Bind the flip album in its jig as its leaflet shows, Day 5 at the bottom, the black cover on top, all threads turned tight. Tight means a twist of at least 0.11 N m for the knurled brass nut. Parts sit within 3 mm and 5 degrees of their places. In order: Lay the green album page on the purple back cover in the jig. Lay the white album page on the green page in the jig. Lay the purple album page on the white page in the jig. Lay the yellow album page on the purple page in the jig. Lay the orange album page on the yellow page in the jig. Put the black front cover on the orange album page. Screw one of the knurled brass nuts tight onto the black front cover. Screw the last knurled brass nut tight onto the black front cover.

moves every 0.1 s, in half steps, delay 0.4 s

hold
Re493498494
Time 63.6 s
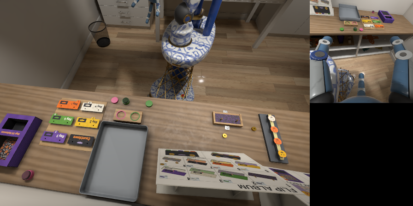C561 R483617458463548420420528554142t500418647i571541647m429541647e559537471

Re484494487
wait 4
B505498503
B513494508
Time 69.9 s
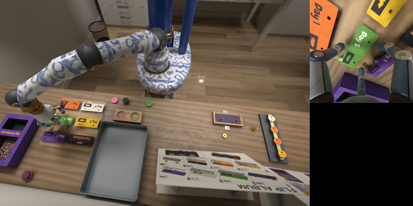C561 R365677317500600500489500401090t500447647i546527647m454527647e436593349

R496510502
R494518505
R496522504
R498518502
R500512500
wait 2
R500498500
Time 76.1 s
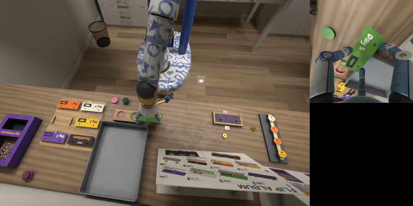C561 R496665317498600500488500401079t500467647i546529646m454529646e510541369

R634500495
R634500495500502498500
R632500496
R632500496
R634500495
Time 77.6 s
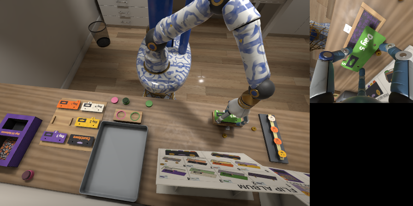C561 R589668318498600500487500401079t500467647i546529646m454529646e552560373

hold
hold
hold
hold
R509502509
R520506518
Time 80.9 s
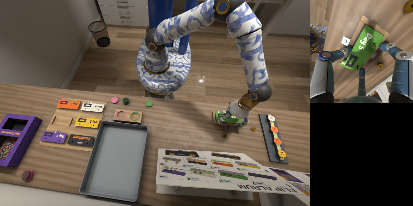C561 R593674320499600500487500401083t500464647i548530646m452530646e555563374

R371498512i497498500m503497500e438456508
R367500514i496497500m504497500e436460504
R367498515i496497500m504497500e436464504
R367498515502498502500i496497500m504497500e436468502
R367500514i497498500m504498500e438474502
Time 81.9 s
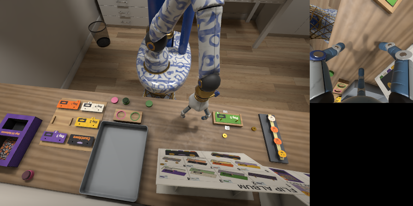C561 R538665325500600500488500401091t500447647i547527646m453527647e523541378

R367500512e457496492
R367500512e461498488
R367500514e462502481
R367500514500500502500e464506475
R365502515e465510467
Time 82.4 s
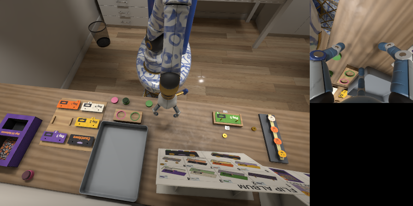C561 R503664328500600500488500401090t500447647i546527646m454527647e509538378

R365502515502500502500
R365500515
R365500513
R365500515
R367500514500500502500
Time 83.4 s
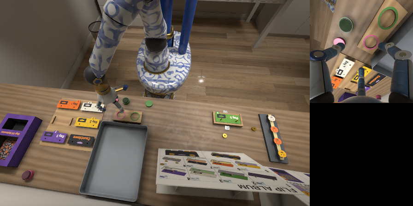C561 R435664334501600500488500401090t500447647i546527646m454527647e483546361

R440548506
R472548501
R490536501
R500520500
hold
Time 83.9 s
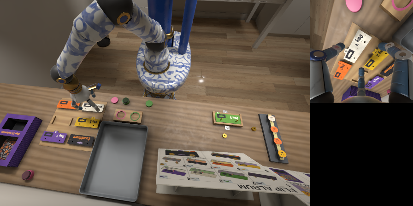C561 R407667337501600500488501401090t500447647i546527646m454527647e468555354

hold
hold
hold
hold
hold
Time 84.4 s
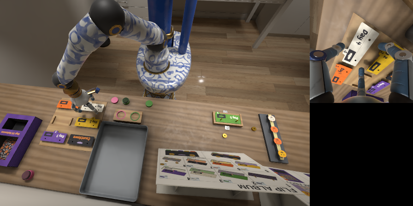C561 R403675337500600500488500401090t500447647i546527646m454527647e463559351

R500512502
R500524502
R502528502
R502522502
R502512502
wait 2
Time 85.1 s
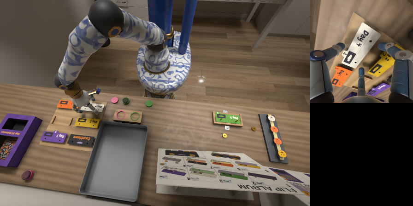C561 R403679337500600500488500401090t500447647i546527646m454527647e461561350

hold
Rt500508500
R500500500
Rt500508500
Rt500507500
Rt500506500
Rt500506500
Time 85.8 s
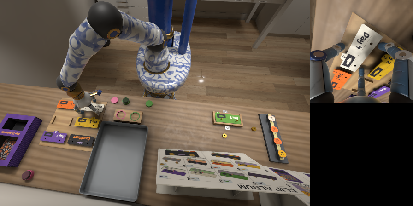C561 R404680337499600500488500401089t500449647i546527646m454527647e461562350

Rt500506500
Rt500506500
Rt500506500
Rt500506500
Rt500507499
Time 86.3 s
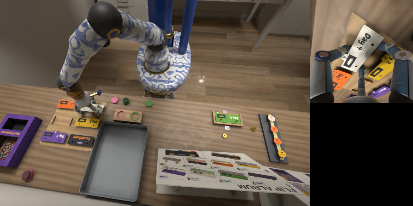C561 R404680337499600500488500401081t500461647i546527646m454527647e461562350

Rt500508499
R500498500t500506498
R500490500t500506498
R500482500
R500474500t500507498
R500474500
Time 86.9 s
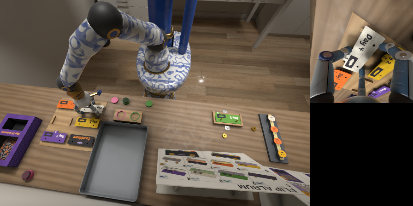C561 R404680337499600500488500401079t500466647i546529646m454529646e461562350

R500482500
hold
hold
hold
R502482500
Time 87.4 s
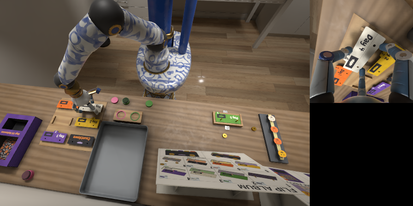C561 R404675337499600500488500401079t500467647i546529646m454529646e463559352

R508462499
R534450497
R566450492e562458520
R597466489e574456521
R619488487e577460525
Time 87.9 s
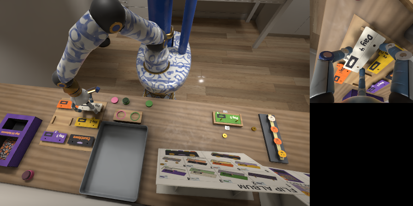C561 R404671337499600500488500401079t500467647i546529646m454529646e465557353

R627498486e573464529
R629500486e569468534
R629500486e566470536
R629500486
R629500486
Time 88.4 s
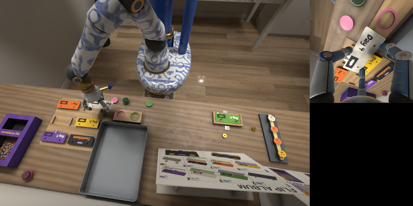C561 R429664335499600500488500401079t500467647i546529646m454529646e483546360

R631500486
R629500486
R629500486
R629500486
R629498486500502498500
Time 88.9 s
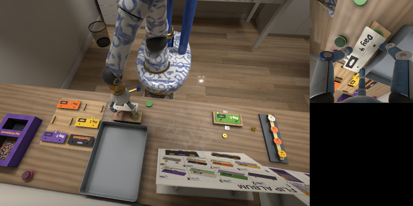C561 R460665332499600500488500401079t500467647i546529646m454529646e496540369

R629498486
R629500486
R629500486e549506507
R629500486
R631498486498500498500
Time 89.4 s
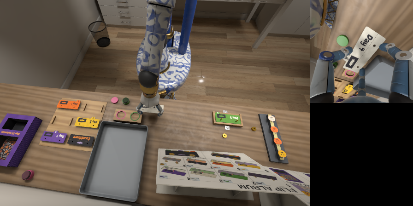C561 R494665330499600500487500401079t500467647i546529646m454529646e506538377

R629500486
R631500486
R631500484
R631500484
R629500486500500498500e568532498
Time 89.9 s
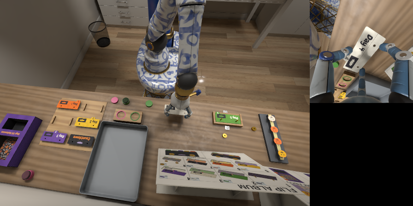C561 R531665327498600500487500401079t500467647i546529646m454529646e522540379

R631500486
R629500486
R625500484
R619502485
R599516489
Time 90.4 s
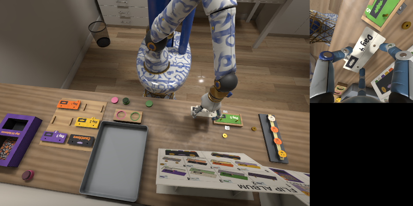C561 R564665324498600500487500401079t500467647i546529646m454529646e539548378

R573528491
R540534494
R516530495
R504518496
R500506498
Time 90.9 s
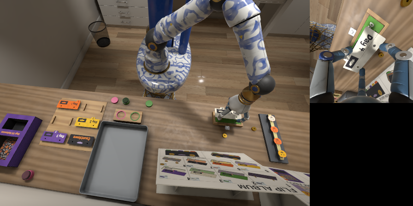C561 R592667322498600500487500401079t500467647i546529646m454529646e553560376

hold
hold
hold
R500500500
hold
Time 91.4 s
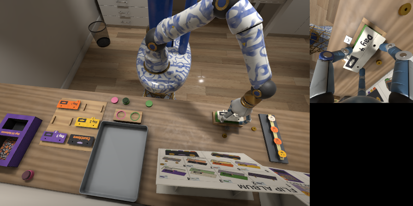C561 R594672321499600500487500401079t500467647i546529646m454529646e555562374

hold
R500504500
R500506500
R502508500
R500508500
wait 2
R500500500
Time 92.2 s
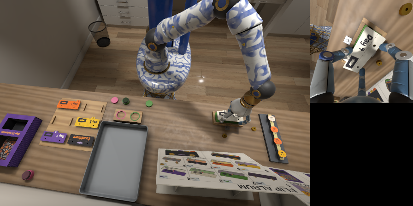C561 R594673321499600500487500401079t500467647i546529646m454529646e555563374

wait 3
R500506500
R500512500
R498516500
R498514500
R500508500
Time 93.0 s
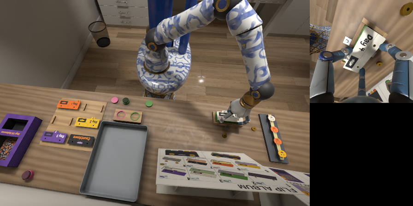C561 R594674321499600500487500401079t500467647i546529646m454529646e556563374

hold
hold
hold
R500500498t500501500i500499500m500499500
Rt500499500i500500501m500500501
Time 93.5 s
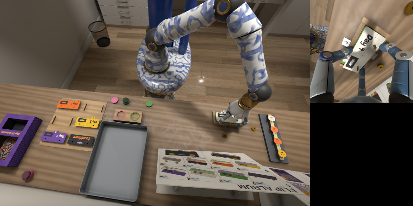C561 R594677321499600500487500401079t500467647i547530646m454530646e556565373

R500498496i501500500m499500500
R500496496t500499500i502501500m498501500
R498484496t500499500i503501500m497501500
R498470498t500498500i503502500m497502500
R500456500t500488499i507503500m493503500
R500450500t500482499i505501500m495501500e492482517
R500458500500502502500t500485500i502499500m498499500
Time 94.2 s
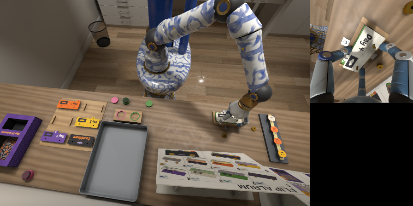C561 R594676321499600500487500401082t500465647i548530647m453530647e556564373

R500470500t500493500i499498500m501497500
R500486500i497497500m503497500
R498494500500500500500i496497500m504497500
Ri496497500m504497500
R500500500i496497500m504497500
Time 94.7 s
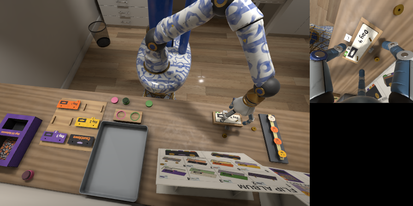C561 R594666321499600500486500401101t500447647i553532647m447532647e554560376

Ri496498500m503498500
hold
B498496500
B495487500
B492480500
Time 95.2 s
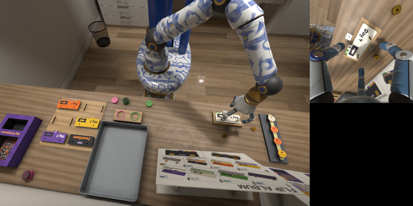C561 R594665320499600500486500401093t500447647i548528647m453527647e553560376

B492480500
B495488500
B498489499
B499479498
B500467497
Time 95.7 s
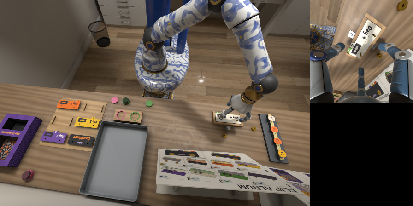C561 R588665323499600500486500401090t500447647i546527647m454527647e547560380

B500464497
B500472498
B500486499
hold
hold
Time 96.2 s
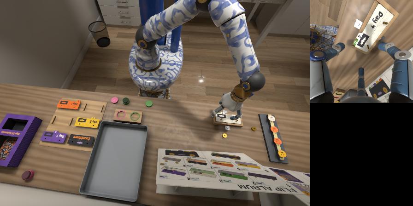C561 R576664325499600500486500401090t500447647i546527647m454527647e535560381

hold
R498498500
hold
hold
R482500498t500496500i503502500m497502500
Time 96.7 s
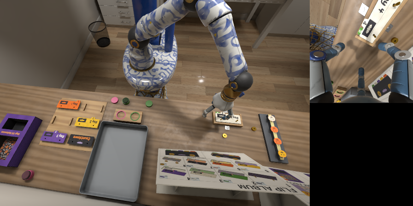C561 R571665325499600500485500401090t500447647i546527647m454527647e531560381

R459500494
R427498491
R402498488
R384500486i501500500
R376500483
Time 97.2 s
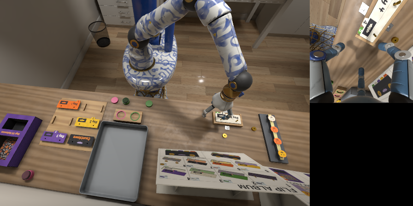C561 R570665325499600500485500401091t500446647i546527647m453527647e530559381

R370498483
R368498483
R370500485502498500500e452480485
R372500483
R372500483
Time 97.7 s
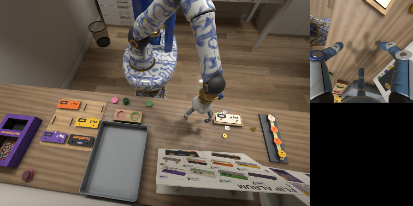C561 R544665321499600500485500401097t500443647i549528647m451528647e519551379

R370500483
R370500483
R370500483
R370498485
R370498485
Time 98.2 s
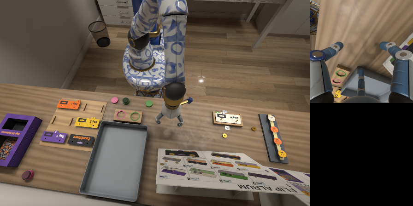C561 R507665316500600500486500401097t500443647i549528647m451528647e502545373

R370500483
R370500483e456514464
R370500483500498502500e456518462
R372500483e450522463
R370500483e444524462
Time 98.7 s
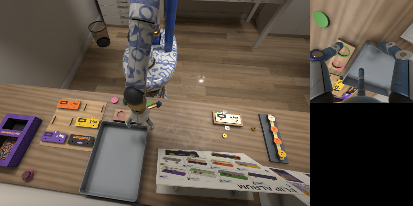C561 R476665311500600500486500401097t500443647i549528647m451528647e491545367

R370500485e442528462
R372500485e438530462
R372500483498500500500e434536465
R370500483
R370500485
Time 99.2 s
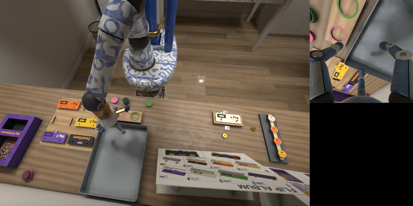C561 R442665306500600501487501401097t500443647i549528647m451528647e478550357

R372500485
R372500483
R372500483
R372500483
R376504485500498500500
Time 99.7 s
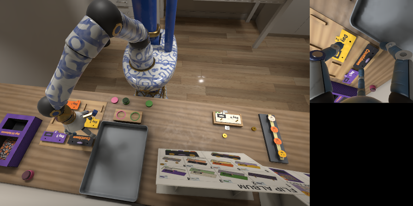C561 R405665301501600500487500401097t500443647i549528647m451528647e455563346

R384510484
R412530487498500502500
R445548492
R475548495
R491538495
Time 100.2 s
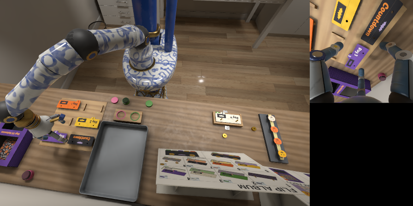C561 R372665296501600501488501401097t500443647i549528647m451528647e430585344

R500520496
hold
hold
hold
hold
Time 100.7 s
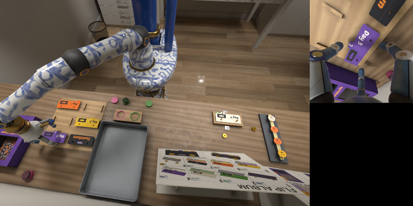C561 R361674294501600501488501401097t500443647i549528647m451528647e423597344

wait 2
R500510502
R502522502
R502526502
R502520500
R502512500
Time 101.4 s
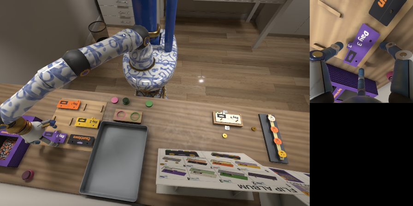C561 R361675294500600500488500401097t500443647i549528647m451528647e423597344

hold
hold
hold
Rt500510500
hold
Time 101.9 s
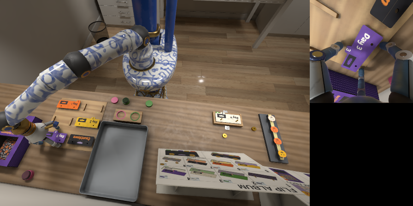C561 R362680294500600500488500401097t500443647i549528647m451528647e423598344

Rt500509500
Rt500508500
Rt500507500
Rt500507500
Rt500508499
Rt500509499
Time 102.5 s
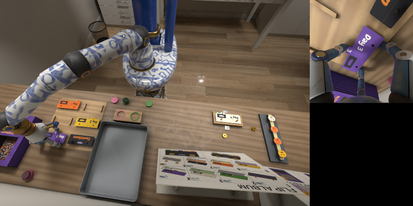C561 R362680294500600500488500401090t500454647i549528647m451528647e423598344

Rt500509499
Rt500509498
Rt500509498
Rt500509498i499497500
R500498500t500506499
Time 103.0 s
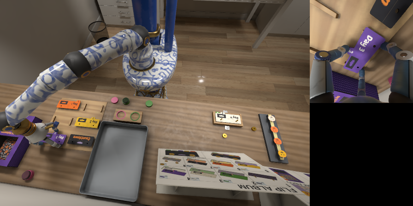C561 R362680294500600500488500401089t500459647i550531647m451531647e423598344

R500490500m501496500
R500480500
R500474500
R500474500
R500482500
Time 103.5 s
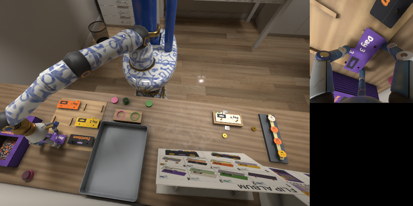C561 R362680294500600500488500401088t500461647i549532647m451532647e423598344

hold
hold
hold
R500480502
R506462501
